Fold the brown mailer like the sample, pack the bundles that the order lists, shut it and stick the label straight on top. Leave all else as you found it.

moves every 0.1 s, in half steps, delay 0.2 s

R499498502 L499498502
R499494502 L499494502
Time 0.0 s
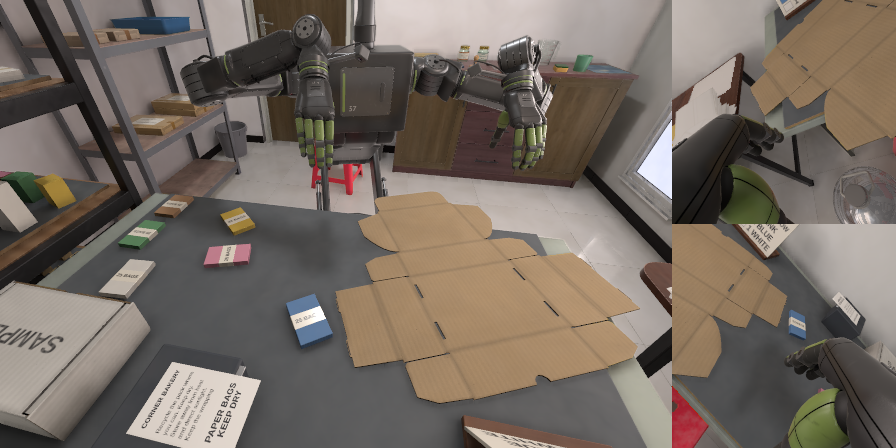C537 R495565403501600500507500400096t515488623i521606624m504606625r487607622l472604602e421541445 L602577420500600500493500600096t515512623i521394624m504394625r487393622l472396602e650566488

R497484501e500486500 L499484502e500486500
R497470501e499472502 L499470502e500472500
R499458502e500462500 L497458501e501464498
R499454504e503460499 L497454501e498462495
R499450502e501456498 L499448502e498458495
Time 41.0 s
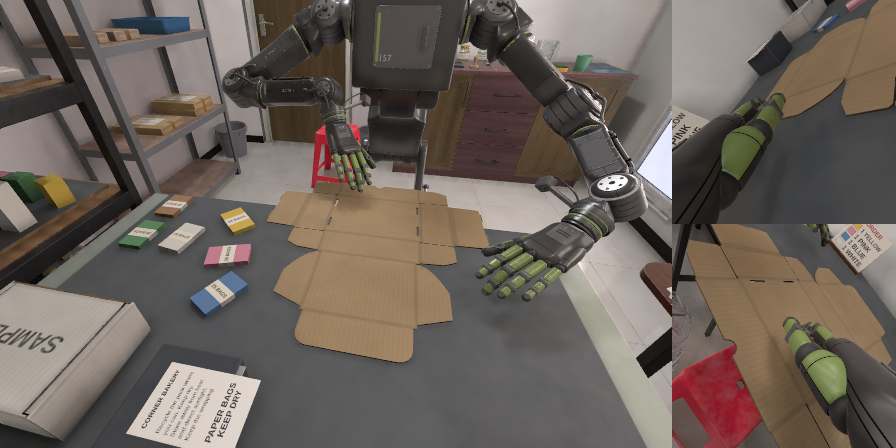C537 R510598437500600499538499408023t555604574i527643597m505640614r483642601l460623585e430554491 L579604341469594486586534538022t556396574i527357597m506361614r482355597l460377585e635553425

L501498503
hold
hold
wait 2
R500500500 L502498501
hold
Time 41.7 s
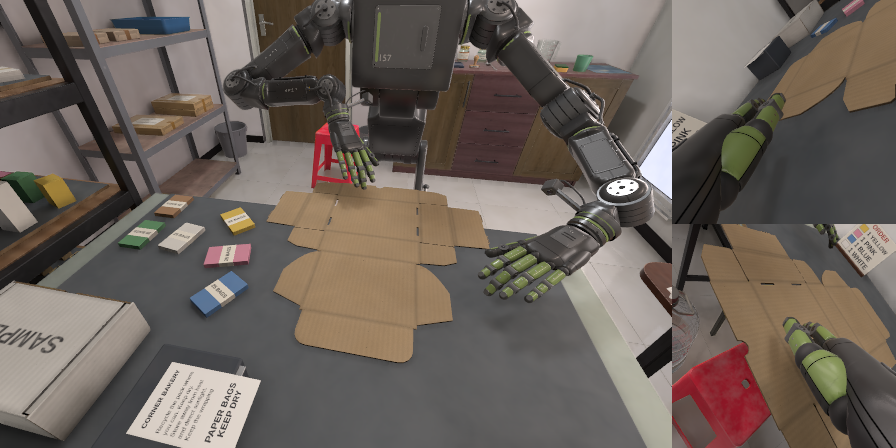C537 R511598438500600500539500408023t555604574i527643597m505640614r483642601l460623585e430554490 L579605341468594487586535537022t556396574i527357597m506361614r482355597l460377585e634553424

hold
hold
R501514503m500511491 L501510503500502500500m499485488l499499498
R501528503 L504524501500504500500
R502536501m500508492 L507528503500502500500m499490491
R502536501m500505495 L509520506498498499500l500499499
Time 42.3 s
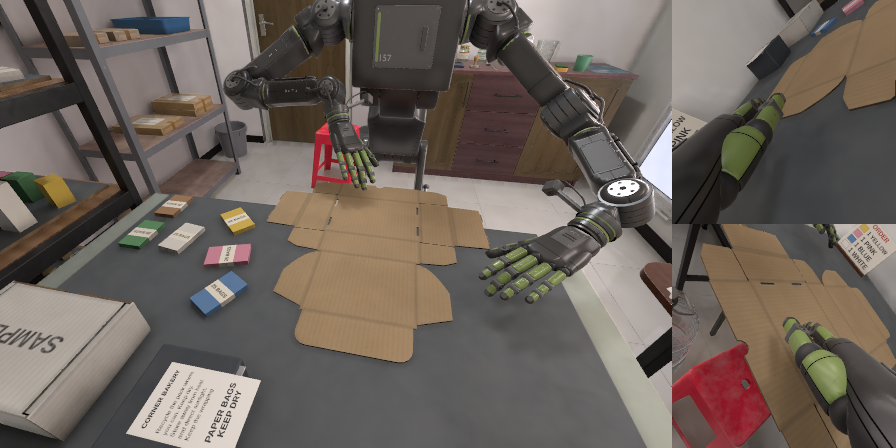C537 R511600438500600500539500408026t555604574i527643597m505646609r483642601l460623585e431556491 L579606341468594487587534536027t556396574i527357597m505352607r482355597l460377586e632554424

R501530503 L507512505l500498498
R499522502 L503502503500498500500
R499518502 Ll500498498
R499518502
R501518503
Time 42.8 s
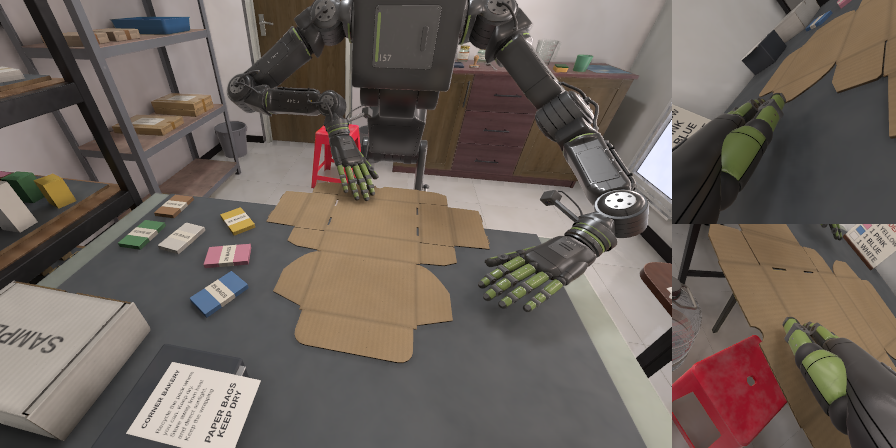C537 R512608438500600500539500408030t555604574i527643597m505654602r483642601l460623585e432558494 L581611341468594486586535537030t556396574i527357597m505347602r482355597l460376584e631555425

R501516503r499503495 Ll500501501
R499514502m500499501
R499512502r500503495
R499508502r500503495 Ll500501501
R499504502r500503494
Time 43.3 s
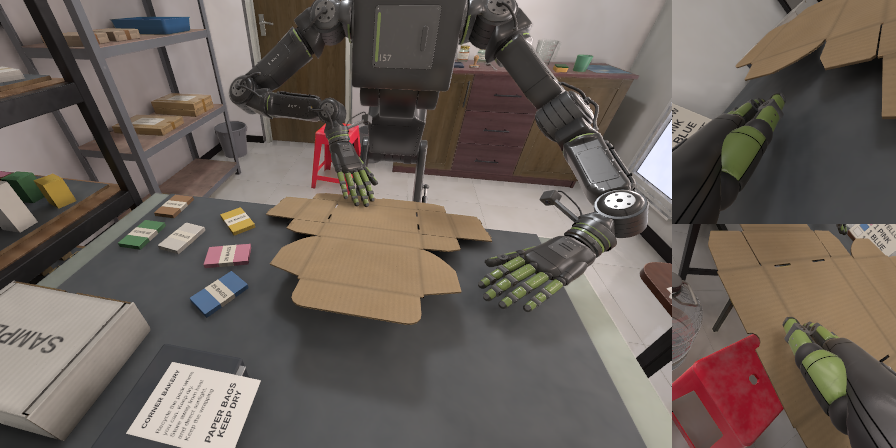C537 R512613438500600500539500408030t555604574i527643597m504654601r482643600l460623585e433560495 L581611341468594486586534537030t556396574i527357597m505347602r482355597l460377585e631555425

Rm500498502r500503494
Rr500502494
Rr500500498
Rm500498503r500500499
Rr500499502 L497498501
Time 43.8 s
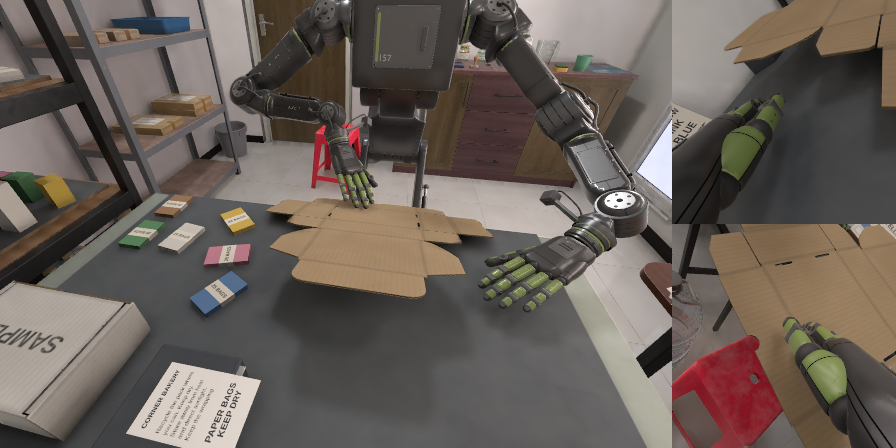C537 R512613438500600499539499408030t555604574i527643597m504654601r482645597l460623585e433560495 L581611341468594486586534537030t556396574i527357597m505347602r482355597l460377586e631555425

L480498503
Rr500500501 L460500503
L438504505500502500500
L422506505500504500500e466502488
L415506507
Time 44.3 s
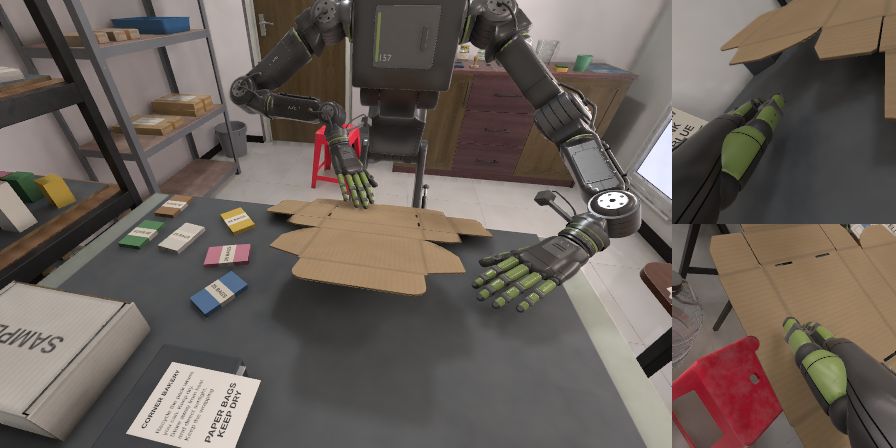C537 R512613438500600499539500408030t555604574i527643597m504654602r482645597l460623585e433560495 L575611341468594486586534537030t556396574i527357597m505347602r482355597l460377586e628556424

L421504505500502500500
R499492502 L436504504500502500500
R497482501m501497502 L455502504500502500500
R500462489 L479500504
R503448471m500499501
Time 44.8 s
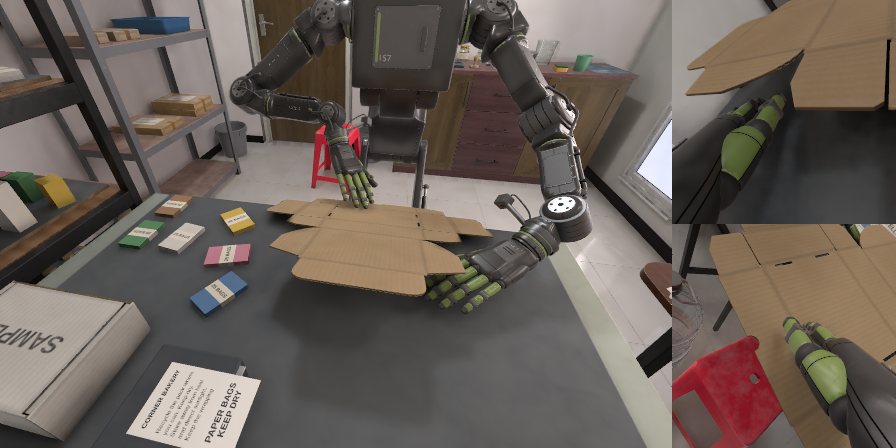C537 R511613438500600500539500408030t555604574i527643597m505654602r482645597l460623585e432559495 L556613342468594488587534535030t556396574i527357597m505347602r482355597l460377586e619557421

R509456441m499502498e510488444
R512474416 L502498501
R515484405
R514488406
R511506429498502499500
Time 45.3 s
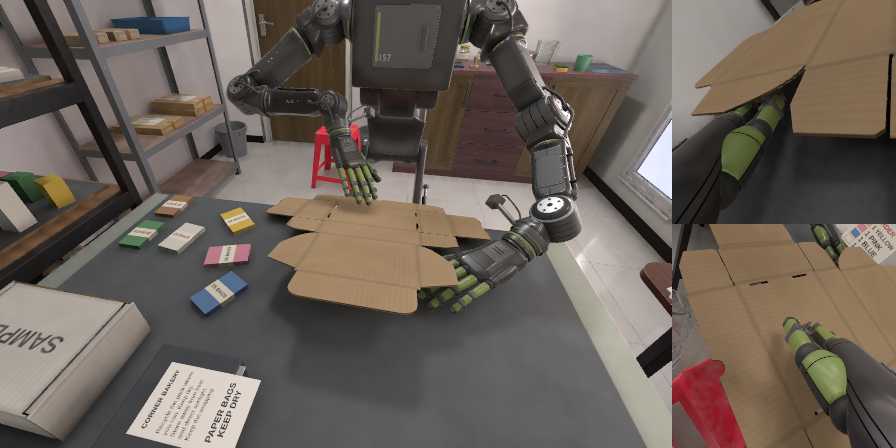C537 R513604423500600500539500408029t555604574i527643597m504653602r482645598l460623585e436557481 L554613342468594488587534535030t556396574i527357597m505347602r482355597l460377586e618557421

R507526455
R502540486
R496540505m500500501
R494534515m500499502
R494528515m501497504r500500499
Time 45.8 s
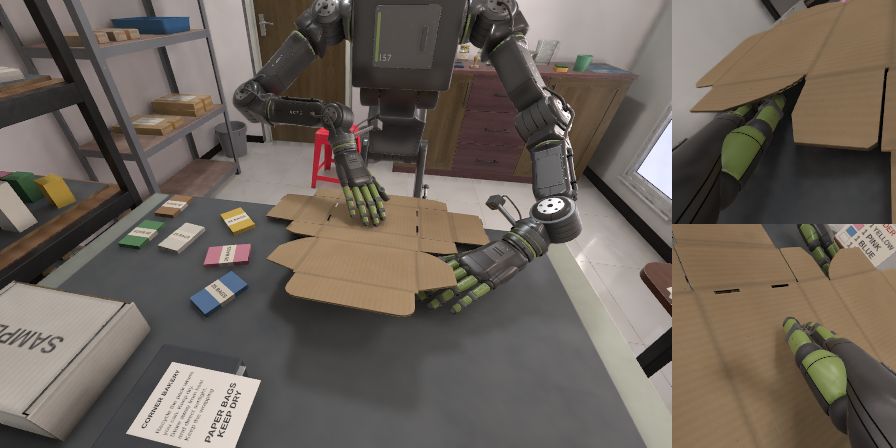C537 R515608410500600499538499408030t555604574i527643597m504655599r482645597l460623585e441560476 L554613343468594488587534535029t556396574i527357598m505347602r482355597l460377586e618557421

R496520511m501494507r500499500 Li500499499
Rr500498503
Rr500498503 Lt499499500i499499498
Ri500498503m501491511r500496504 Li499499498
Rm502490512r501495506 L497492501
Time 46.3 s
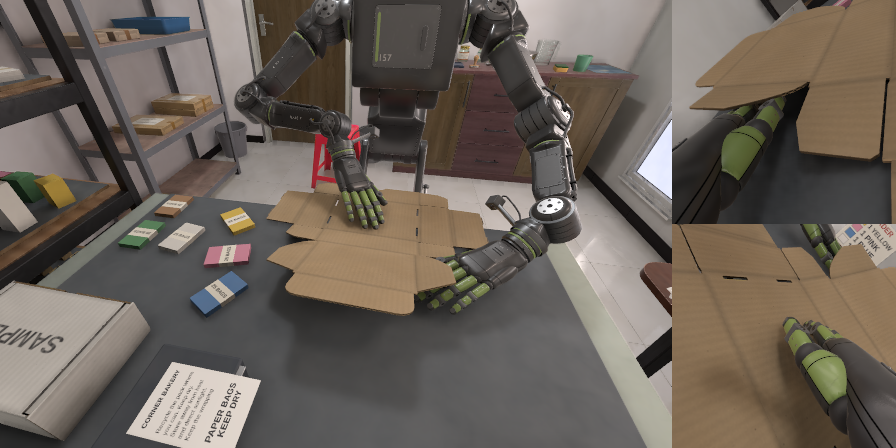C537 R514611411501600496538496408033t555604574i527645594m504659595r482648594l460623585e440561479 L554614343468594488587534535030t556397575i527357597m505347602r482355597l460377586e618557421

Ri500497504m502490512r500496504 L491476496500502500500t500500499
Rm502491510r501493507 L481454493501504498500t501500500
Rm502490511r500497502 L486430497501516496500t500500499i501500500
Ri501499501m502490511r501498501 L499416504501528492500
R498518514r501498500 L511408515502532490500t499498498
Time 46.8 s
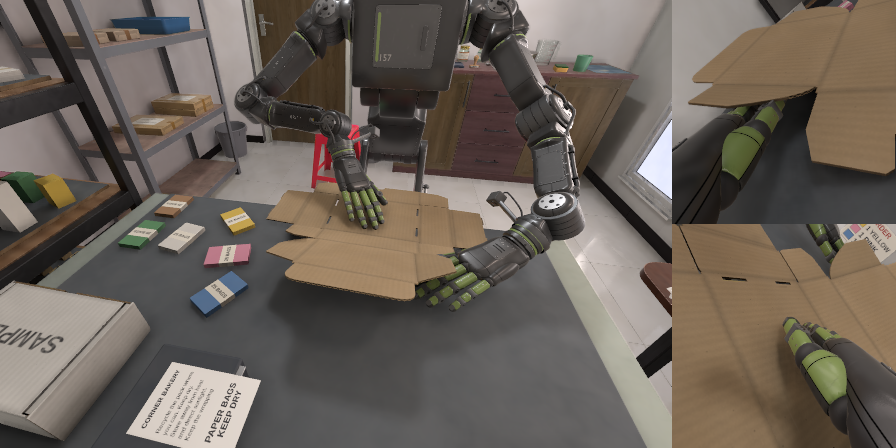C537 R514610410501600495538495408031t555604574i526643597m503656598r482644598l460623585e440561479 L552608341469594489589533532031t556397576i526356596m504347602r482355597l460377586e617553419

Rm502490511 L518412531502534490500t499498498i500500501
Ri500499501m502489512r500495502 L522420548502532490500t500499498e539460490
Ri500498502m502488513r500498500 L521426560501530492500t503500498
Rm502487514r500501498 L525440572503526493500
Rm502486514r500503497 L524456581502522494500t505501499
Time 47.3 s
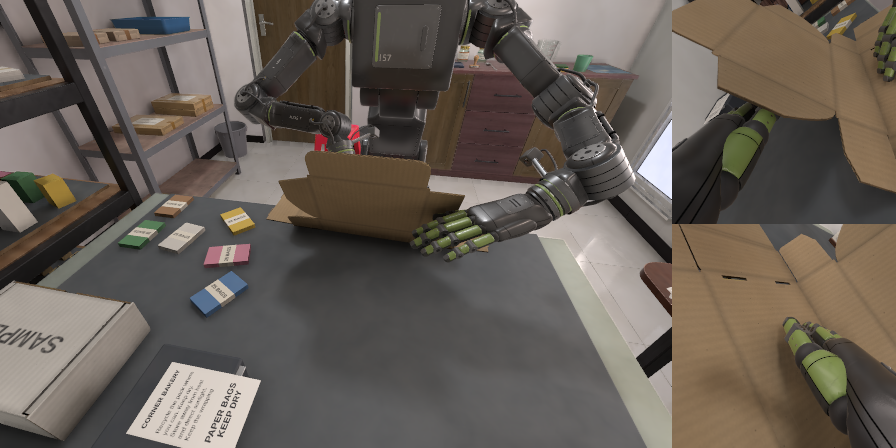C537 R514611410502600495538495408031t555604574i527644596m504656598r483644597l460623585e440561479 L556586349476597498597524505028t552395574i527356596m504347602r482355597l460377586e625542415

Rm502486515r500500501 L524476585501518496500t505501499i500500499
Rm502485515r500501501 L521490582501516498500t504502500
Rm502485516r500500502 L516498567500512500500t504502500i500501500e546502525
Rm502484516r500500502 L509500542i500500501
L499500502t503501500
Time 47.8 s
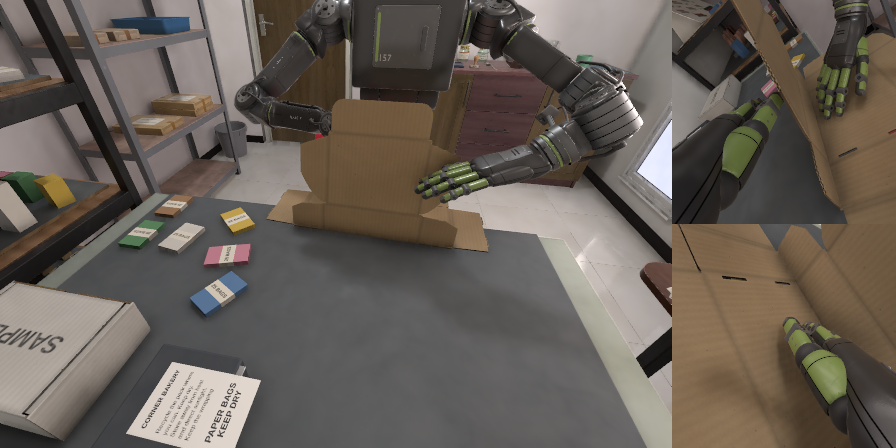C537 R515611410502600495538495408031t555604574i527643597m504656599r483646596l460623585e440562479 L562578370480598502597520488029t555396574i527356596m504347602r482355597l460377586e641542422

Rm502483516 L490498461
Rm502484516 L483500429500496500500t502501501i500501500
Rm502483516 L485508410500492500500t501501501
Rm502482517r500497503 L507520408500488504500t500500501
R497514512i500499501 L538530416500484506500i500501500
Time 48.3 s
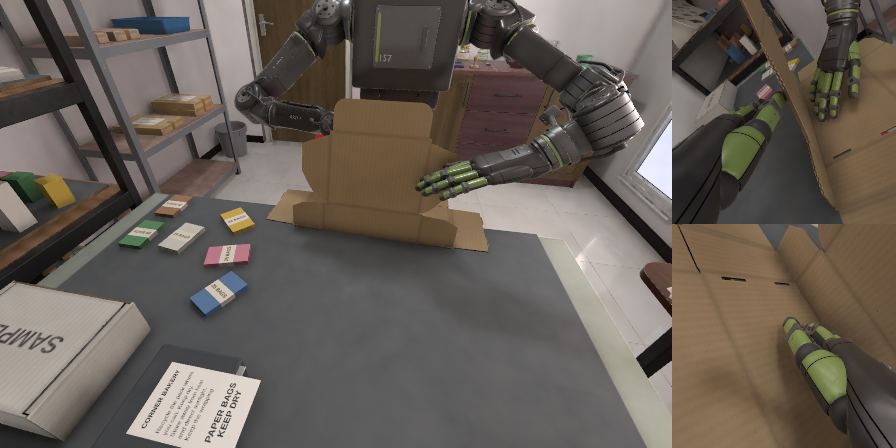C537 R515611410502600495538495408030t555604574i527643597m504655600r483645597l460623585e440562479 L561579362479598503597521489029t558397574i527358599m504347602r482355597l460377586e631541417

R500502506m502482517r500498501 L571524451497486512500t499500500i500497496
R500488500m502482517r499501498 L590512485498490516500t501501500
R490468504511498504500i500501500m502482516e489472480 L584502506498494514500t499500500
R472454515509494504500i500501499r500502498 L559494515498498510500
R452452524506490502500m500489508 L525494512i500501500
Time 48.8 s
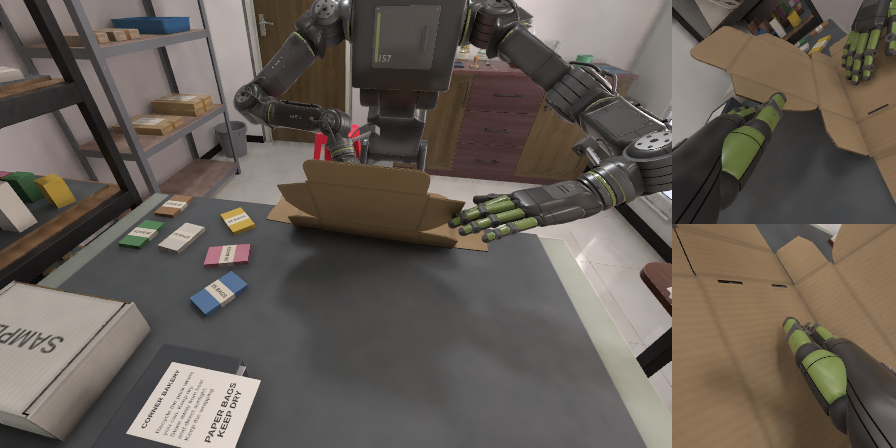C537 R515608409501600497538496408026t555604574i527642598m506648607r482644598l460623585e440559476 L575584348469595500595531499029t557397574i526359601m504347602r482355597l460377586e631542417

R440458526503490499500m499505496r500500501 L506496507499500502500t499499500i501497497
R446468521503490499500i500499500m498512490
R464478516i500503496m498513489r500499501
R484488509500496500500m499510491 Li500500499
R494496504m500507493 Lt501500500i500500499
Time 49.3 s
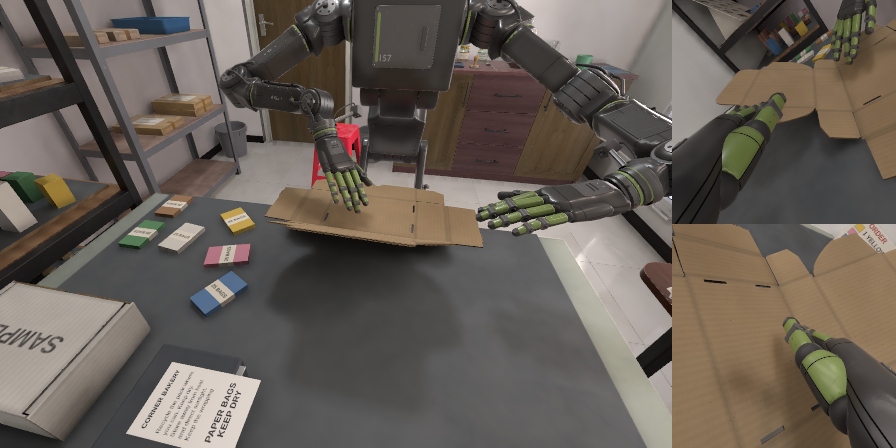C537 R502598414500600500546500411023t555604574i527639602m505645610r482645597l460623585e429548483 L580584349466594500594534499029t556396574i527358599m504347602r482355597l460377586e634543419

Li500500499
Ri500499500 Lt499500500i500497496
Ri500502497
Rt511492504i499499501m500497502
Rt523467521i498489510m499487511r501495506l501499502
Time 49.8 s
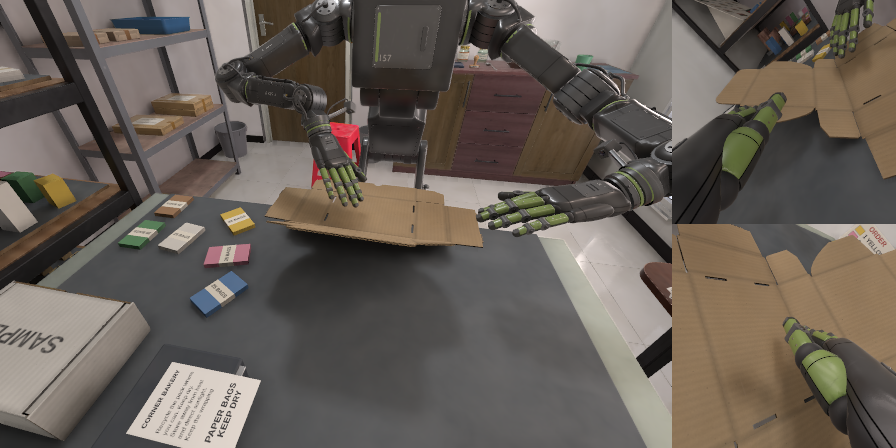C537 R501597415500600500547500412027t555604574i526639602m505654602r482645598l460623585e429547484 L580584349466594500594534499028t556396574i526360601m504347602r482355597l460377586e634543419

Rt514438538i496476518m499474518r503483515l504494508
Rt479415545i496473517m499467517r504477517l508488513
Rt441416529i497480511m500472512r504476515l509486513
Rt450445512i499489505m500481506r502481509l506491507
Rt468472498m500489502r501486506l504494504
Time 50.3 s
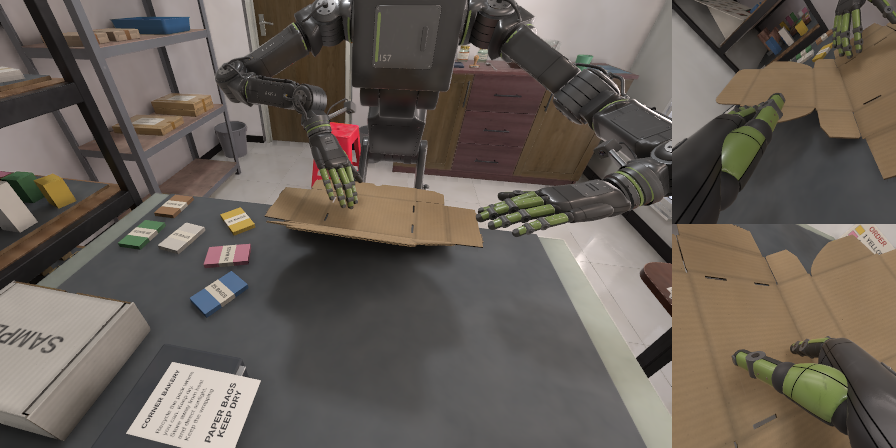C537 R501597415500600500547500412073t562530620i522613621m504622622r486625614l466614595e429548484 L580584349466594500594534499028t555396574i526360601m504347602r482355597l460377586e634543419

Rt489490497l502496503
Rt494496499 Lt501500500
Lt511508504i499502501m500502502r500501501
Lt523533521i498513512m500513512r501506506l501501501
Rt499500500 Lt513562538i496525519m500526518r503517514l504505506
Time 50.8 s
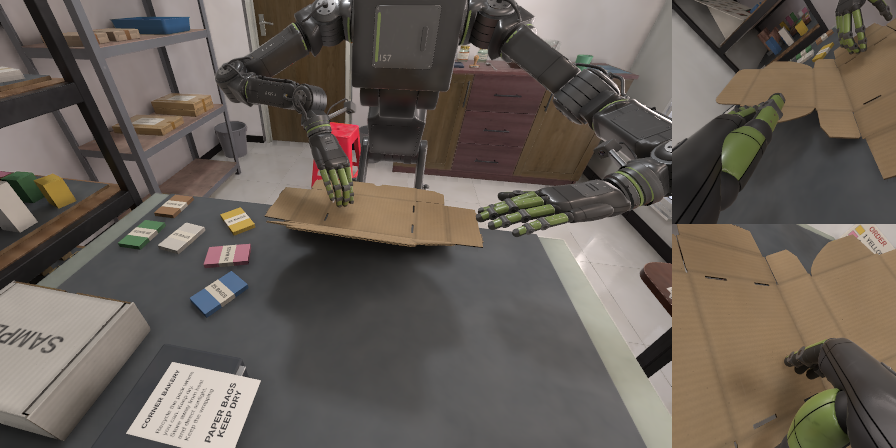C537 R501597415500600500547500412096t516488623i521606624m504607625r487608622l472605602e429548484 L580584349466594500594534499028t556396574i526360601m504347602r482355597l460377586e634543419

Lt479585545i496526517m499533517r504523517l508512513
Lt441584529i497519510m499528511r504527516l509514513
Lt450554512i499511505m500519506r502519509
Lt468528498m500511502r501513505l503504503
Lt489511497l502504503
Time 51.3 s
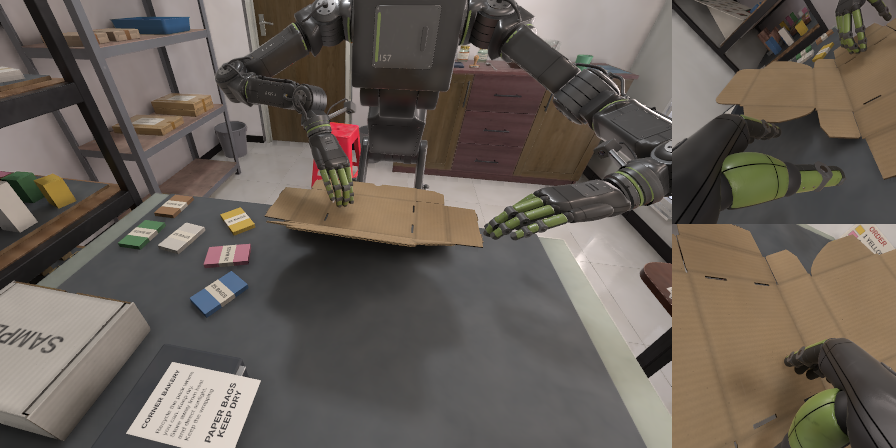C537 R501597415500600500547500412096t515488623i521606624m504607625r487607622l472604602e429548484 L580584349466594500594534499091t536495626i521393624m504385624r487384618l469390598e634543419

Rt500504501i500496501m500496500r500495500l500497502 L499498504t494495500i500505501m500508500r500509501l502507504
R501498496500492500500t500509503i500495502m500497501 L493502508497502503500t497484501i500512501m500513500r500514501l502511506
R504498489500484500500t500503501i500498501m500497500l500498501 L485506511491504505500i500514501m500513501r500513500e508508507
R506498481499476502500 L476510516487506510500t499496500i500511500m500512500r500511500
R507498477499470502500 L472512521485508511500t500498500i500504500m500505500r500505500l500506503
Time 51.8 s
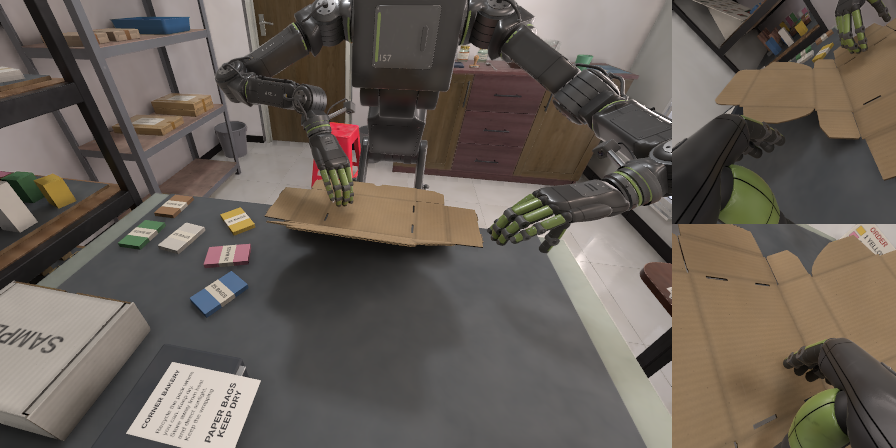C537 R501597414500600500550500413095t515493625i521602625m504604626r487603622l472602604e429547483 L579584350464593498593536498081t516499625i521404626m504402625r487403622l472402605e634544419

R509498473500468500500 L470514522482510512500t500500499i500499500m500499500r500504500l500502501
R509498473498466499500t500499500 L468514521481510514500t500490500i500502500m500499500l500504502
R508498475498466499500 L466516521481508514500t500499500i500502500m500502500r500501500
R508498475498466499500 L467516523482508512500t500491500i500506500m500505499
R508498475500468500500 L468514521482508512500t500504500i500500499m500503500
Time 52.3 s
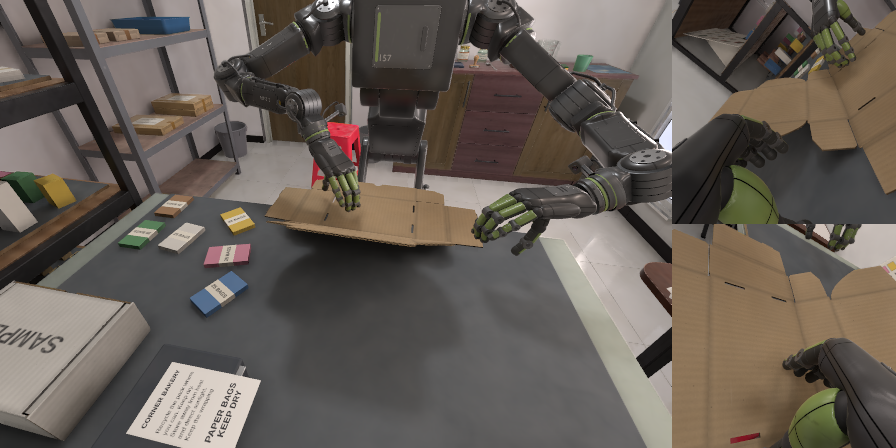C537 R503598408500600500573500431095t515492624i521601626m504603625r487602622l472599605e431545476 L571588355454588488588545485067t515492624i521411626m504408626r487411621l472408608e636551424

R509498473500468500500 L468514521482510512500i500499500
R509500473500466500500 L468516521482510512500t500505500
R508504475497468501500 L468516521482510512500
R506520481497474501500e523504470 L468516521482508512500
R503534486500480500500 L470516522482508512500
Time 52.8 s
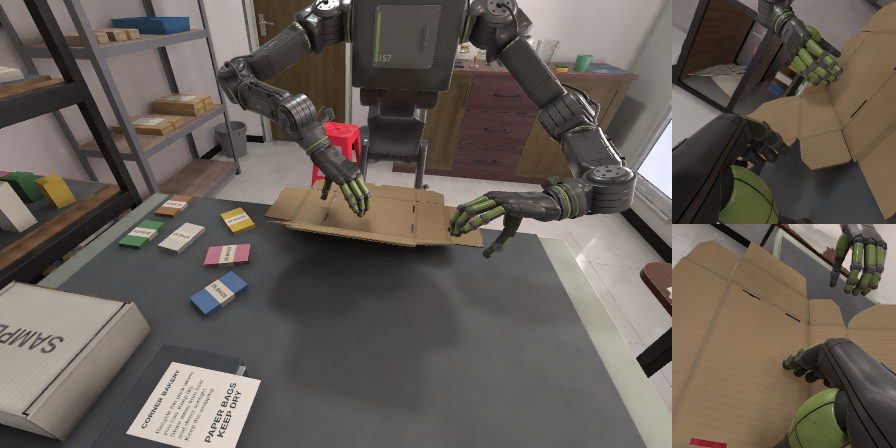C537 R506598400500600501590500457096t515491624i521601626m504603625r487602622l472599605e437545467 L561593360443579479581551470067t515494625i521412626m504412625r487411621l472409609e634559428

R500532494500488500500 L474512517487508510500
R500524500 L482506512491504507500e491506501
R499520504
hold
Rm500502501 L499500497500502500500
